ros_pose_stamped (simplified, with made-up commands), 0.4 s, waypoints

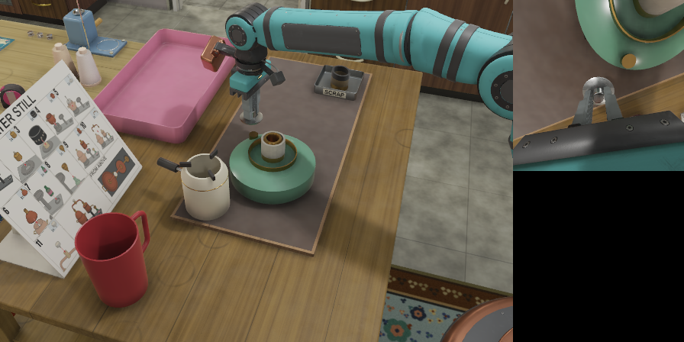R 869 229 95, 0 0 -100, -35 94 0, 20. Base. Camera 58 835 857, 58 -44 -69, -61 -79 -1
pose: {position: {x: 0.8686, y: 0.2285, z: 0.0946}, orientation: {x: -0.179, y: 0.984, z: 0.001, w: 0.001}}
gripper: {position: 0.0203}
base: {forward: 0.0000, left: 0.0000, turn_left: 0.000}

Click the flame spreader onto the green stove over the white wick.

pose: {position: {x: 0.8146, y: 0.2464, z: 0.1766}, orientation: {x: -0.179, y: 0.984, z: 0.002, w: 0.001}}
gripper: {position: 0.0091}
base: {forward: 0.0001, left: 0.0000, turn_left: 0.000}
